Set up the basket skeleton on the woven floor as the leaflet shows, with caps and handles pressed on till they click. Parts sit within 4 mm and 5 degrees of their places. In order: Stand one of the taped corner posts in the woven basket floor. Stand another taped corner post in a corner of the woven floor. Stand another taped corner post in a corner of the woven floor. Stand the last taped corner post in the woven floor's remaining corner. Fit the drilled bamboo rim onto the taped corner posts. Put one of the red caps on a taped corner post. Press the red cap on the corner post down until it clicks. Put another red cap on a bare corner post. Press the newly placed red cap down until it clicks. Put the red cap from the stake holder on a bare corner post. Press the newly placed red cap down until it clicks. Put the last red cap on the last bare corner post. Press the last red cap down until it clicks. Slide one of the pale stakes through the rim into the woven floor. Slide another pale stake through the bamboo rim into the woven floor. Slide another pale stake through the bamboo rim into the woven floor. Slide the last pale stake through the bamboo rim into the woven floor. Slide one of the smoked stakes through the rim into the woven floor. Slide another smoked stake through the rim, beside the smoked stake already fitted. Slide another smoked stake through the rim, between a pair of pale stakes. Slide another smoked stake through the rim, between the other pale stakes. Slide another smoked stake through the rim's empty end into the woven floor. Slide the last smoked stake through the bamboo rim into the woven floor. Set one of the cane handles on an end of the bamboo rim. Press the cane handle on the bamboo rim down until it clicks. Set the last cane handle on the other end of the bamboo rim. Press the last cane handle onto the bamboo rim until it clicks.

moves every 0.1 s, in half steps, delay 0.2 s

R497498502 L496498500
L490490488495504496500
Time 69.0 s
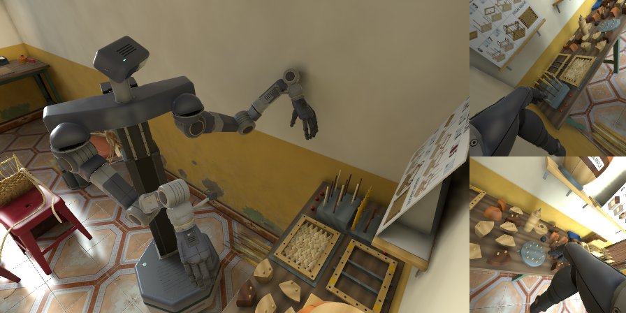C538 R470686362500600500546500411096t515488623i521606624m504606625r487607622l472604602e410687417 L568668509500600500454500589096t515512623i521394624m504394625r487393622l472396602e505669533

L480478468487510487500
L469468451479512482500
L462462444477514482500
R497500499 L461460439475518480500
L463460438474518478500
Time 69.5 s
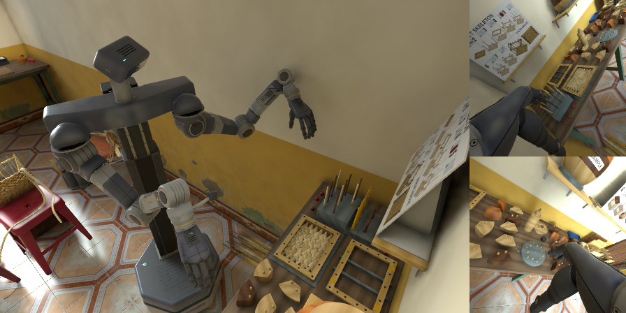C538 R470686362500600500546500411096t515488623i521606624m504606625r487607622l472604602e410687417 L563662499511598486463517591096t515512623i521394624m504394625r487393622l472396602e504675530

L460462440474516478500
L455462443474516478500e492530479
L448462448474518478500
L438464454474518478500
L428466458473516479500
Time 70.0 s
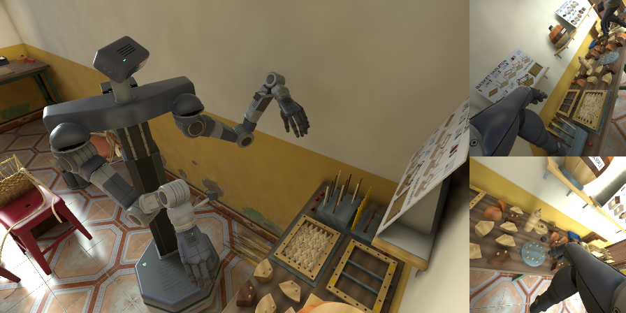C538 R470686362500600500546500411096t515488623i521606624m504606625r487607622l472604602e410687417 L550650480528586458487547588096t515512623i521394624m504394625r487393622l472396602e502683524

L422466462475516480500
L416466465475516480500
L412468466474516478500
L408474466476516477500e468538475
L401480468479514478500e463538479
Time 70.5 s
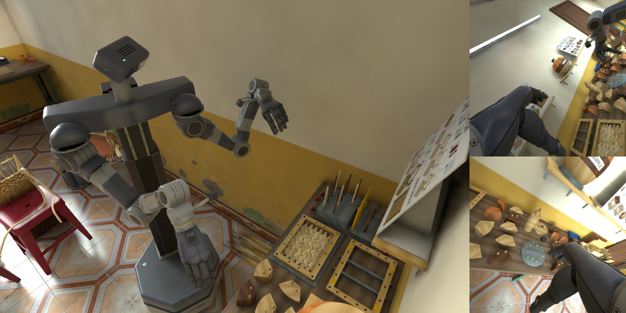C538 R470686362500600500546500411096t515488623i521606624m504606625r487607622l472604602e410687417 L528640468536567435511566574096t515512623i521394624m504394625r487393622l472396602e496694516

L396488471482512478500
L395492472483512480500
L403492474485512484500
L418494479489510486500
L446496487492508491500
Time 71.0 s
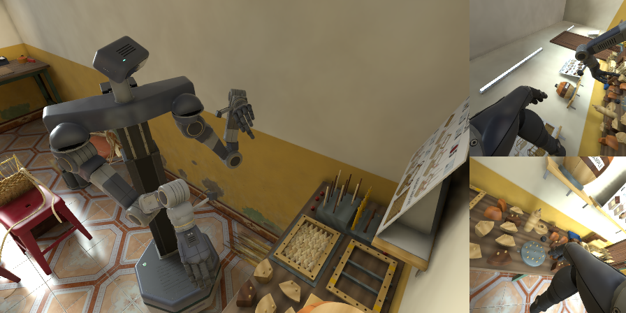C538 R470686362500600500546500411096t515488623i521606624m504606625r487607622l472604602e410687417 L501637460540548422532573561096t515512623i521394624m504394625r487393622l472396602e486704509

L476498496497504495500
hold
L498500501
hold
R496498500m500498500
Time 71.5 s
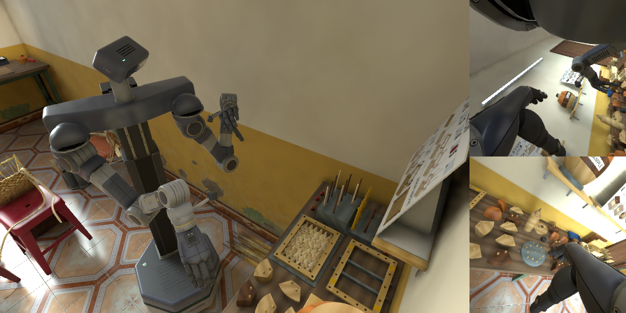C538 R470686362500600500546500411096t515488623i521606624m504606625r487607622l472604602e410687417 L497636459539545420536573558096t515512623i521394624m504394625r487393622l472396602e483706507

Ri498500500m500481499r500489501l500498501
Ri496500500m500456485r500458494l502476507
Ri495500500m502444462r502436467l506446496
Rm502457456r503448447l507438468
Ri498500500m502481468r502475456l504461454
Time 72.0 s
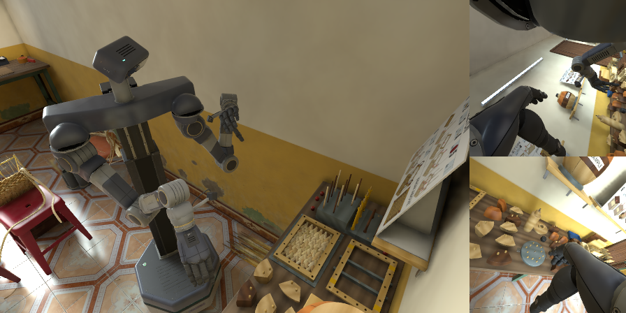C538 R470686362500600500546500411081t515488623i518606624m504563610r488564615l474579609e410687417 L497636458539545420536573558096t515512623i521394624m504394625r487393622l472396602e483706507

Rl502488462
Rm500499494
Rm500500495r500501495l501500494
R498494501l500500498 L497494502
R498486501e500486500 L497486502e498488504
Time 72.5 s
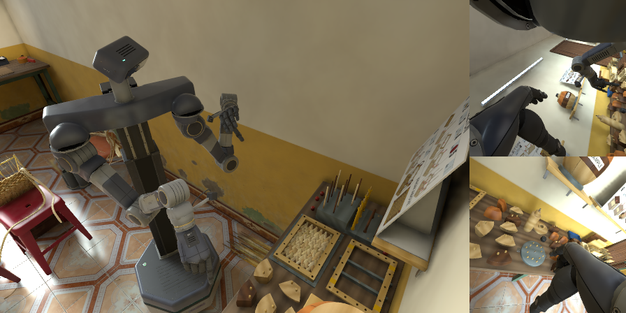C538 R470686362500600500546500411072t515488623i516605624m506543576r490540570l479539561e410687417 L497636458539545420536573558096t515512623i521394624m504394625r487393622l472396602e483706507

R497474502e498474501 L497474502e494476502
R496462500e500464500 L497462502e496464498
R496452500e502456499 L496452500e506456501
R497446499e505452497 L496446500e511450507
R498452501e503456498 L498452501e507456503
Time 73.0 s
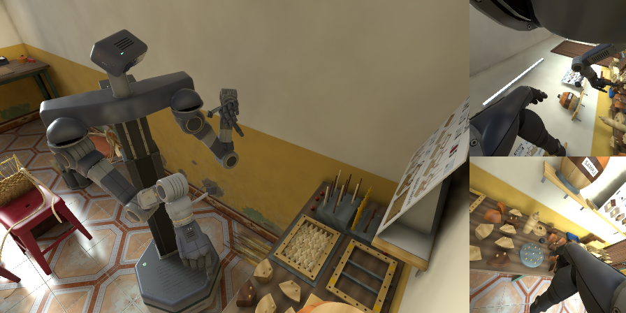C538 R470678362500600500546500411072t515488623i516605624m506544574r490540567l478539560e410679417 L497628459539545420536573558096t515512623i521394624m504394625r487393622l472396602e484698508

R497458502e500460500 L498460501e499462498
R497460502e500460500 L497460502e498462497
R496458500e500460500 L494458502e499460498
R497458499e500460500 L496458500e499460498
R498460501e500460500 L497460502e499462498
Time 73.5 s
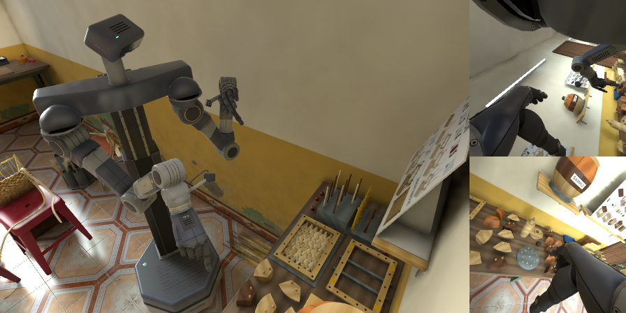C538 R470666362500600500546500411072t515488623i516605624m506544574r490540567l478539560e411668416 L497616459539545420536573558096t515512623i521394624m504394625r487393622l472396602e485686509

R498460501e500460500 L497460502e499462498
R497458502e500460500 L497458502e500460500
R496458500e500460500 L496458500e499460498
R496458500e500460500 L496458500e498462497
R496460500e500460500 L496458500e498460497
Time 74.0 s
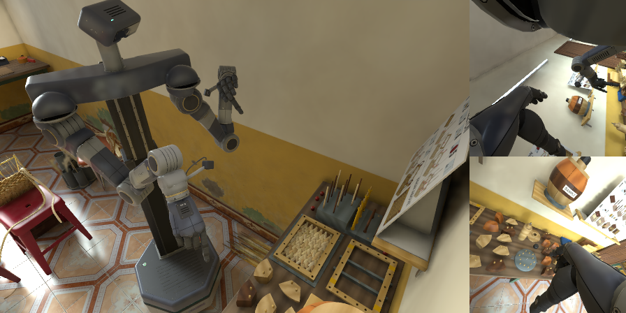C538 R470654362500600500546500411072t515488623i516605624m506544574r490540567l478539560e411656416 L497605459539545420536573558096t515512623i521394624m504394625r487393622l472396602e485675509

R497464502e498462501 L497464502e491464494
R498474501e497470502 L497474502e485474491
R498486501 Le489488493
hold
hold
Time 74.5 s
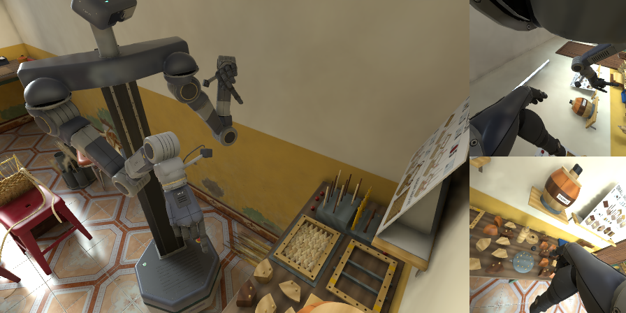C538 R470647362500600500546500411072t515488623i516605624m506544574r490540567l478539560e410648417 L497597459539545420536573558096t515512623i521394624m504394625r487393622l472396602e482667507

L498496501
hold
R494498502t500502500i500499500
R473506491499502498500t500510501i499491501
R445518473496504498500t500512501i500489501
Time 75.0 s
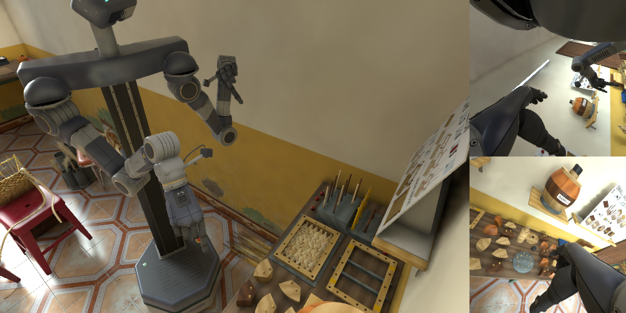C538 R469647361500600500546500411070t515489623i516604624m506544574r490540567l478539560e410648417 L497597459539545420536573558096t515512623i521394624m504394625r487393622l472396602e483667508

R422526459494506499500t500515501i500484501
R410530455494506499500t500514500i500486500
R407532455495506496500t500513500i500487500
R406532453493506497500t500514500i500487500
R406532453494508499500t500513500i500487500
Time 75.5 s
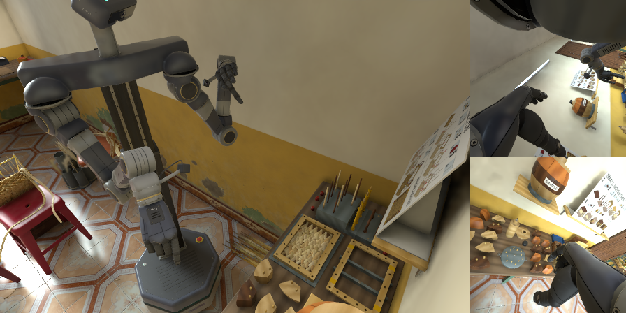C538 R450654351502600495541495409040t515509624i515584625m506544574r490540567l478539560e398658416 L497597458539545420536573558096t515512623i521394624m504394625r487393622l472396602e483667508

R407532455494508499500t500511500i500488500
R409532454493506497500t500509500i500488500
R406532453493506497500t500508500i500489500
R406532453494508499500t500509500i500489500
R406532453494508499500t500510500i500495500
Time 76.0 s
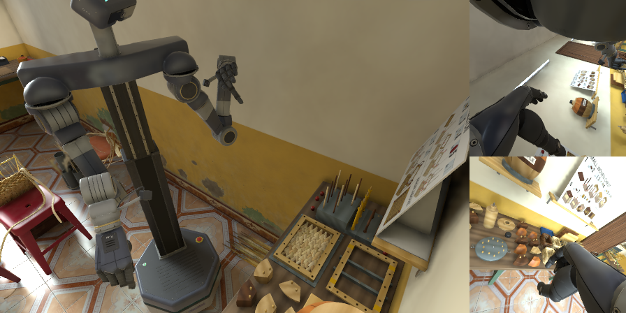C538 R425663338503599490535489407015t515525624i515566625m506543574r490540567l478539560e385666417 L497597459539545420536573558096t515512623i521394624m504394625r487393622l472396602e483667508

R406532453493506497500t500507500i500497500
R406532453493506497500t501508497i502490497m500500499r500500498l501500499
R407532455493508497500t500503500i500498500m501500500r500500499l501500500
R409532454493508497500t500509497i501491497m500500499r500500499l500500499
R409532454493508500500t499496501i499504501m500500501
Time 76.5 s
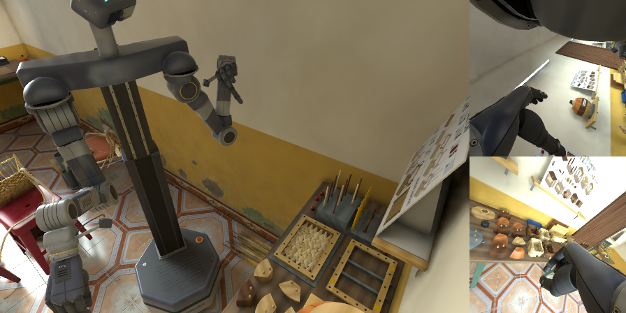C538 R399673324505599484529483406000t516537623i517554624m506544574r490540566l479539559e375670419 L497597459539545420536573558096t515512623i521394624m504394625r487393622l472396602e483667508

R407534455493508500500t500501500i500498500
R407532455493506497500t501509497i502491497m500500498r500500498l501500498
R406532453493506497500t500499501i500502501m500500499r500500501l501500501
R417528458493506497500m500500501r500500501
R431524466494506499500m500500502e495492482
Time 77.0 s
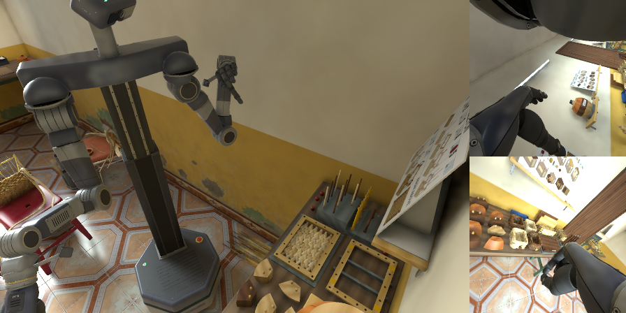C538 R374682310505597478522478405000t516540623i517552624m506544573r490540565l479539558e370670415 L497597459539545420536573558096t515512623i521394624m504394625r487393622l472396602e483667508

R456514478i499503501m500500501
R484504494497502499500
hold
hold
hold
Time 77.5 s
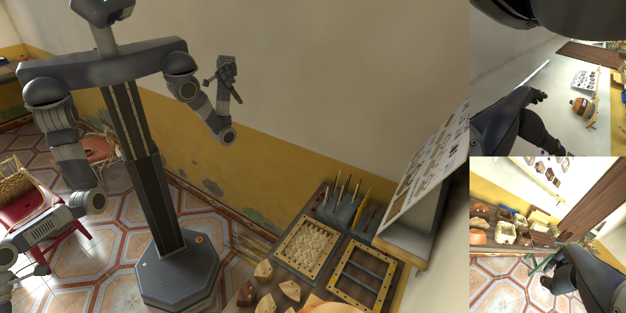C538 R364686305505597475519475405000t515536624i516558626m506544575r490540566l479539560e369669413 L497597458539545420536573558096t515512623i521394624m504394625r487393622l472396602e482667508

R498498501
hold
R497498502
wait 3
R498498501 B500500502
B501501508
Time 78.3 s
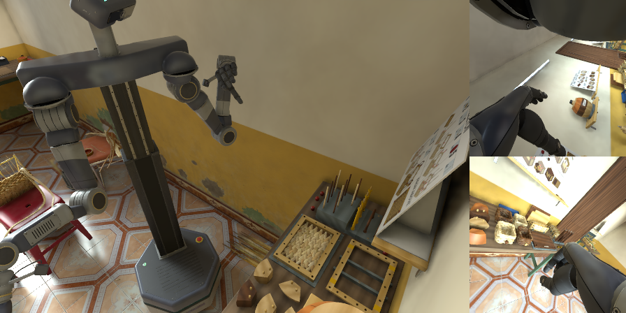C538 R364685305505597475519475405000t515536624i516558626m506544574r490540566l479539560e369669413 L497597459539545420536573558096t515512623i521394624m504394625r487393622l472396602e482667508

B502501515
B503501522
B504502530
B506503536
B506503542
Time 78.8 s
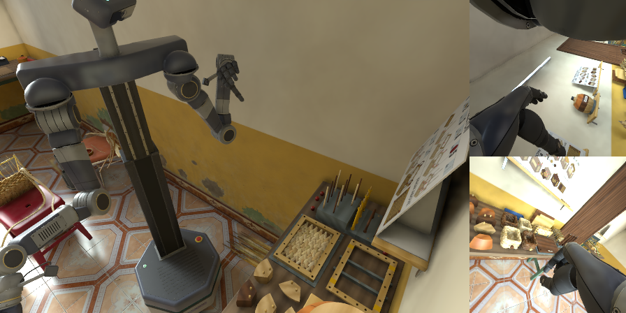C538 R377685303507597476525475407000t515536624i516558626m506544574r490540566l479539560e375669410 L499597465545545423532573560096t515512623i521394624m504394625r487393622l472396602e482667513

B507503548
R499498503 B508504554
B508505560
B508505565
B510505568
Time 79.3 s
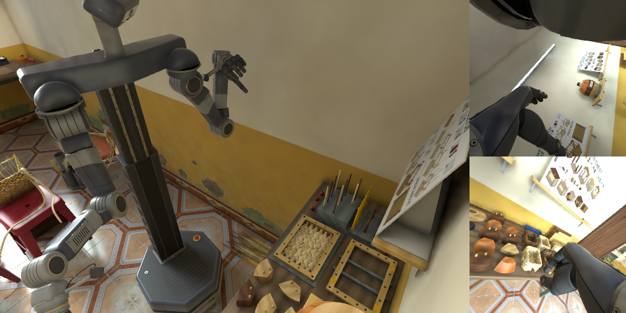C538 R422685301512597478545475414000t515536624i516558626m506544574r490540566l479539560e393669406 L505597485561545434518573566096t515512623i521394624m504394625r487393622l472396602e478667527

B510505572
B510506575
B511506578
B512506580
B511506581
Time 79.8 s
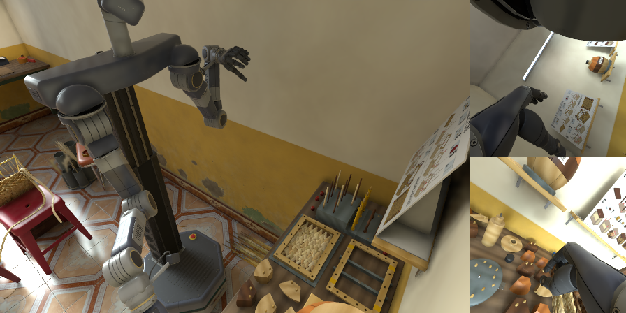C538 R479685313518597482568475431000t515536624i516558626m506544574r490540566l479539560e421669405 L506597514577545454498573568096t515512623i521394624m504394625r487393622l472396602e469667545

B511507582
B511507582
B511506581
B511506580
B511506579
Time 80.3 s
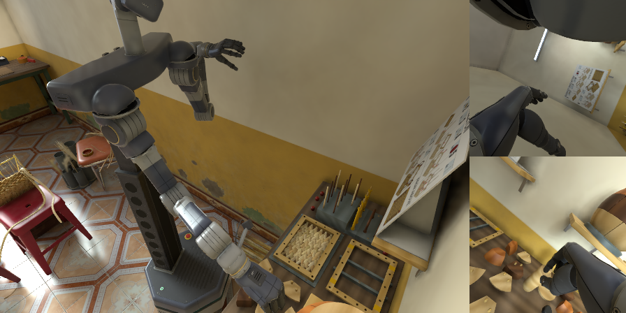C538 R529685341522597488585475453000t515536624i516558626m506544574r490540566l479539560e451669414 L499597541587545478479573565096t515512623i521394624m504394625r487393622l472396602e452667562

B511506576
B510505573
B509505569
B509505565
B509505561
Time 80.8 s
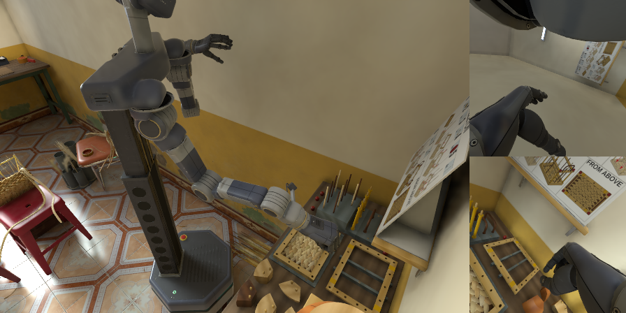C538 R570685382525597495595475479000t515536624i516558626m506544574r490540566l479539560e474669430 L484597566589545504461573556096t515512623i521394624m504394625r487393622l472396602e433667572

B508504556
B507503550
B506503544
B505503537
B504502531
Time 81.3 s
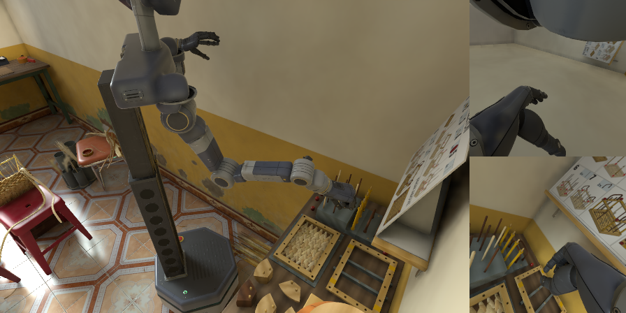C538 R593685421525597500597475501000t515536624i516558626m506544574r490540566l479539560e487669445 L468597581586545523450573546096t515512623i521394624m504394625r487393622l472396602e418667576

B504502524
B503501517
B501501510
hold
hold
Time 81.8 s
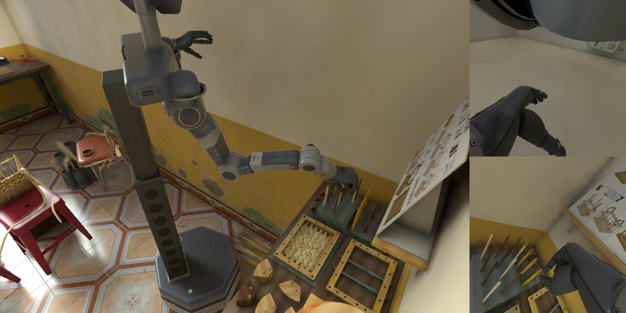C538 R598685434525597502596475507000t515536624i516558626m506544574r490540566l479539560e492669452 L462597585585545529447573542096t515512623i521394624m504394625r487393622l472396602e411667576

hold
hold
hold
hold
hold
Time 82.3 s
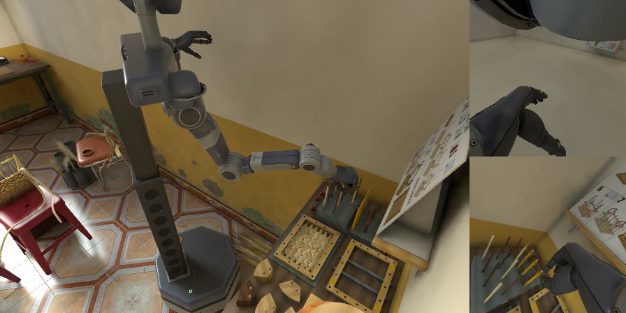C538 R598685434525597502596475507000t515536624i516558626m506544574r490540566l479539560e492669452 L462597585585545529447573543096t515512623i521394624m504394625r487393622l472396602e411667577

hold
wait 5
Rt499494500m500498503
Rm500501506
Rm499501506
Rm499501506
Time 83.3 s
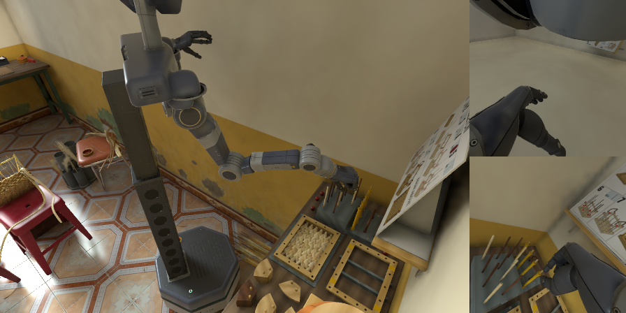C538 R598685434525597502596475507002t515533624i516558626m506543576r490540566l479539560e492669452 L462597585585545529447573543096t515512623i521394624m504394625r487393622l472396602e411667577

Rm500499504
Rm500499504
Rm500499504
Rm500499504
Rm500499504
Rm500499504
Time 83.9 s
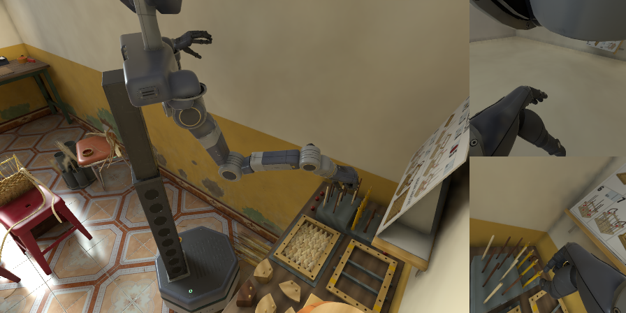C538 R598685434525597502596475507005t514530624i516558626m506542588r490540566l479539560e492669452 L462597585585545529447573543096t515512623i521394624m504394625r487393622l472396602e411667577

Rm500499504
Rm500499504
R501500497m500500504
R518508491m500500504
R538516485501502497500m500500504
R552524481m500500504
R557528478m500500504
